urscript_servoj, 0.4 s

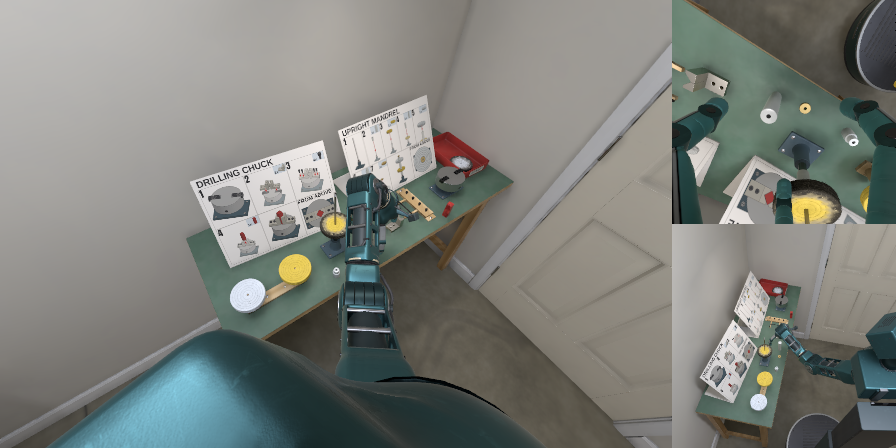R joints -43 37 69 -32 -78 -128, 523 338 136, 5 4 -100, -99 17 -4, 126, tips 0 -71 153, 62 36 153, -62 36 153. Torso joints 717. Base. Head 46 52. Camera 82 54 825, 42 44 -79, 72 -69 0
servoj([-0.7531, 0.6541, 1.2061, -0.5502, -1.3598, -2.2254])
rq_move(38)
set_thumb([0.000, -0.071, 0.153])
set_index([0.062, 0.036, 0.153])
set_middle([-0.062, 0.036, 0.153])
set_torso([0.717])
set_base([0.000, 0.000, 0.0000])
set_head([0.8063, 0.9134])

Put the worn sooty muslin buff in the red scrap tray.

servoj([-0.7777, 0.5958, 1.3783, -0.5461, -1.4486, -2.2509])
rq_move(33)
set_thumb([0.000, -0.072, 0.153])
set_index([0.063, 0.036, 0.153])
set_middle([-0.063, 0.036, 0.153])
set_base([0.000, 0.000, -0.0001])
